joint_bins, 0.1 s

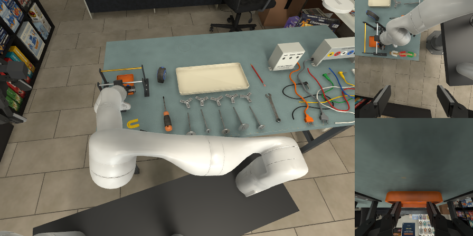R joints 76 75 57 81 -22 18 125, 667 46 30, 74 -15 -65, 20 98 -1, 51. L joints 33 -4 25 97 -5 81 90, 378 259 385, 10 -13 -99, -99 12 -11, 85. Camera 8 -21 750, 48 -16 -86, -32 -95 0

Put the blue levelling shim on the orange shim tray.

133 125 129 132 129 129 127 153 128 128 128 128 128 128 128 255
